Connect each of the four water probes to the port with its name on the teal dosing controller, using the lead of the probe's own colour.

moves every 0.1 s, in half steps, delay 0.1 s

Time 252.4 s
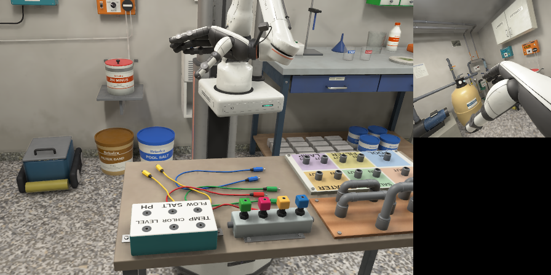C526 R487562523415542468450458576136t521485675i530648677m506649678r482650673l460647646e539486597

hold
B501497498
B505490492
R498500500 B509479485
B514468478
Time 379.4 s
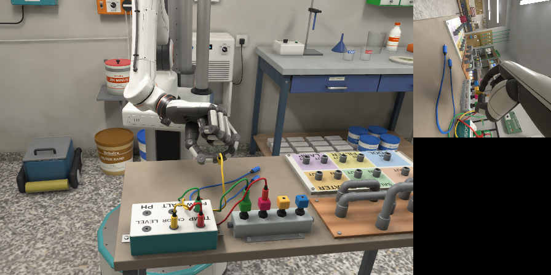C526 R516607441530559425593463508000t525552654i531578656m509564589r486561580l469559572e462491541

R575468459469518512500
R581466453469518514500t504518490
R585466449471520516500
R588470443475522518500
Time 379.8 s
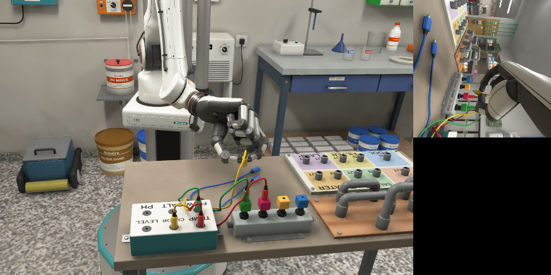C526 R531600430512543411597475501000t525552654i531578656m509564589r486561580l469559572e472492541

R584478443481524519500
R570496444487526517500
R551512449493526518500
R528522464499522514500
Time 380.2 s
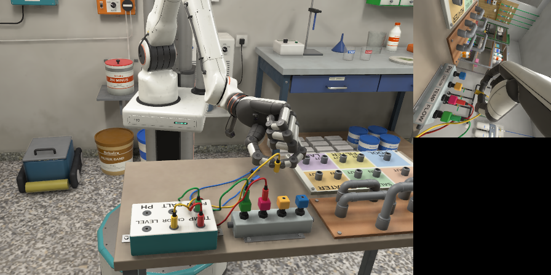C526 R545598417489533406598488484000t526552654i531578656m509564589r486561580l469559572e484497537

R515522477501514510500
R507512490500506504500
R502500498
Rt504517491i498486492
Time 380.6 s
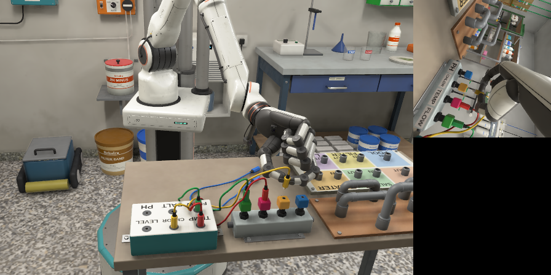C526 R547602412477533408596495474000t526552654i531578656m509564589r486561580l469559572e489500534

Rt504512493i497490494m500500499r500501499
Rt503508496i498494497l500501499
Ri500495497
Rr499500500l501500500
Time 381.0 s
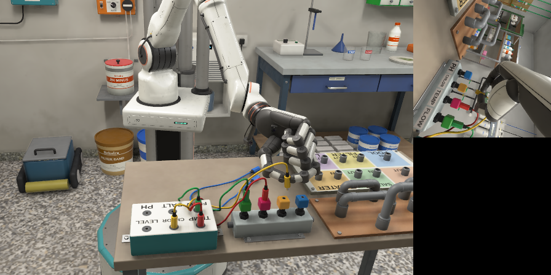C526 R547602412478532408597494475000t527552655i526578656m509564588r486562579l468560571e489500534

R498496500
hold
hold
hold
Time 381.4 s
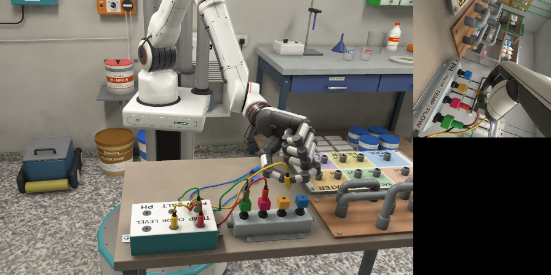C526 R547602412478532408597494475000t527552654i526579656m509564588r485562579l469560571e488500534

R498504502500500504500
R498512504499500508500
R498514504499500508500
R496512502499500508500
R496510502502500506500
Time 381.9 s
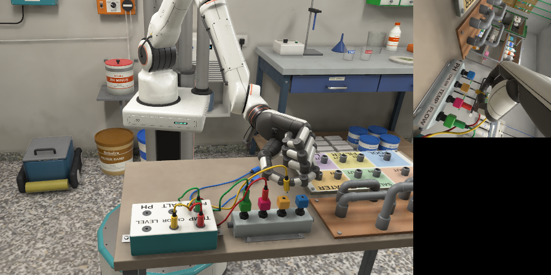C526 R547604412476531408597499475000t527552654i526579656m509564588r485562579l469560571e490502533

R498508502502500504500
R498506502
R498506502t501509496m500500501l500500501
R498504502
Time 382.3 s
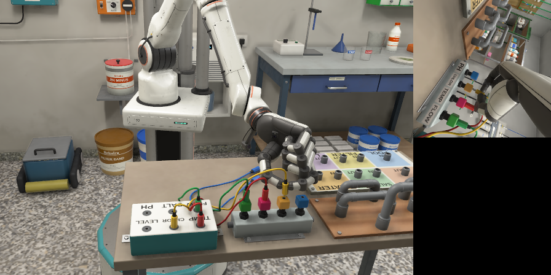C526 R546607412475531408597502475000t527552654i526579656m509564588r485562579l469560571e490502533

R498504502
R498504502
R498506502t501509495i501493497
R498506502t502511494i502491496
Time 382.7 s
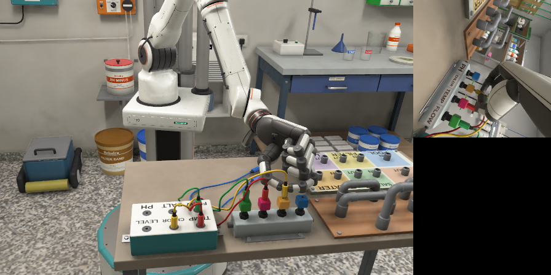C526 R546608412475531408597502475000t526552654i526579656m509564589r485562579l468560572e491503532

R498506504t502513493i502489495
R498506504t503514492i502488494
R496508502t503516492i502486493
Rt504518490i503484491
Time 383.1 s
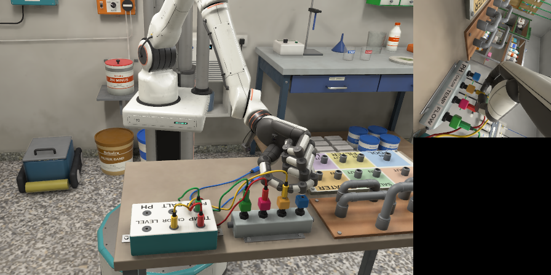C526 R547608412475531408597502475000t525553654i526579656m509564589r485562579l468560572e491503532

hold
hold
R498510502i503484492
R496514502
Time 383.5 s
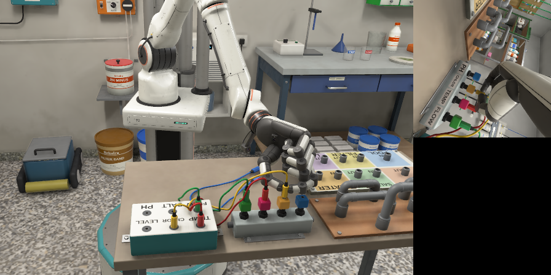C526 R547608412475531408597502475000t525553654i526579656m509564589r485562579l468560572e491503532

R496518504
R494520504502500498500
R494520502502500496500
R492520501502500496500
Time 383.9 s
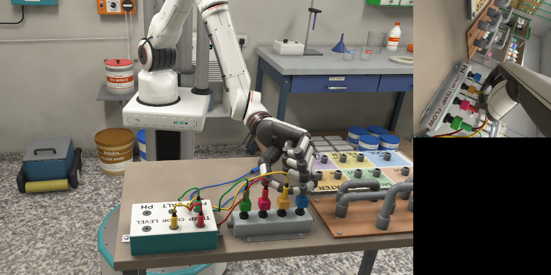C526 R547610412476531408597500475000t524553654i526579657m509564589r485562579l468560572e491504531

R492520501
R494522502502500498500
R494522502t503516492i503483490
hold
